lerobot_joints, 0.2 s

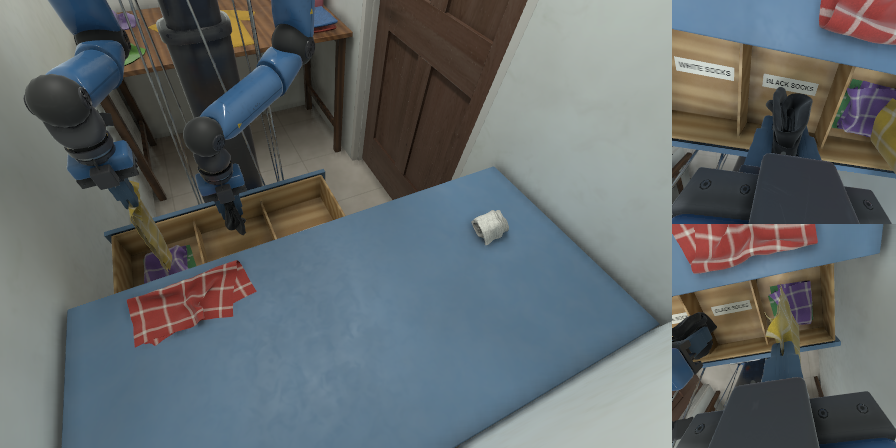R joints 8 -23 128 0 -106 -8, 287 -243 929, 0 0 -100, 0 -100 0, 3. L joints -53 -1 88 0 -87 53, 289 -62 812, 0 0 -100, 0 -100 0, 27. Torso joints 787. Base. Camera 863 -52 1444, -55 27 -79, 41 91 2
{"right_j1.pos": 7.8, "right_j2.pos": -22.9, "right_j3.pos": 128.5, "right_j4.pos": 0.1, "right_j5.pos": -105.6, "right_j6.pos": -7.7, "right_grip.pos": 3, "left_j1.pos": -53.1, "left_j2.pos": -0.6, "left_j3.pos": 87.7, "left_j4.pos": -0.2, "left_j5.pos": -87.3, "left_j6.pos": 53.1, "left_grip.pos": 28, "t1.pos": 787.1, "forward.pos": 0.0, "left.pos": 0.0, "turn_left.pos": 0.0}

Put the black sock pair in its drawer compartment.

{"right_j1.pos": 8.1, "right_j2.pos": -22.9, "right_j3.pos": 128.5, "right_j4.pos": 0.2, "right_j5.pos": -105.6, "right_j6.pos": -8.0, "right_grip.pos": 0, "left_j1.pos": -53.3, "left_j2.pos": -0.5, "left_j3.pos": 87.6, "left_j4.pos": -0.2, "left_j5.pos": -87.3, "left_j6.pos": 53.2, "left_grip.pos": 28, "t1.pos": 787.1, "forward.pos": -1.1, "left.pos": -4.7, "turn_left.pos": 0.0}
